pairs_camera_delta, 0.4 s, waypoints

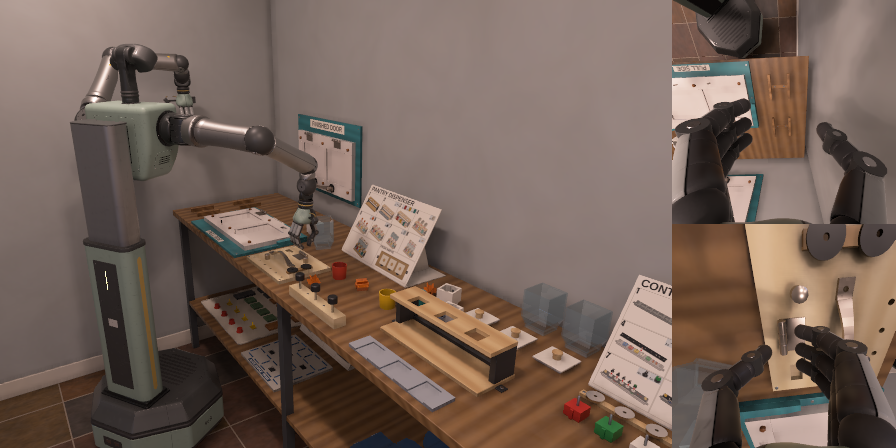R -127 76 2048, -6 96 29, -83 11 -55, 26, tips 0 -23 145, 23 21 146, 0 21 147, -23 21 146. L -731 -486 2523, 0 95 31, -45 -28 85, 76, tips 0 48 145, 23 -46 147, 0 -46 146, -23 -46 147. Base. Camera 1619, 0 -95 -32

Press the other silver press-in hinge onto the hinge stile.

R: position x=-3 y=+20 z=+9 rotation rx=+0.0 ry=+0.5 rz=+0.2 grip=-1 thumb thumb_x=+0 thumb_y=+1 thumb_z=+0 index index_x=+0 index_y=+0 index_z=+0 middle middle_x=+0 middle_y=+0 middle_z=+0 ring ring_x=+0 ring_y=-1 ring_z=+0 | L: position x=+0 y=+0 z=+0 grip=+1 thumb thumb_x=+0 thumb_y=+0 thumb_z=+0 index index_x=+0 index_y=+0 index_z=+0 middle middle_x=+0 middle_y=+0 middle_z=+0 ring ring_x=+0 ring_y=+0 ring_z=+0 | base forward=+0 left=+0 turn_left=+0.0
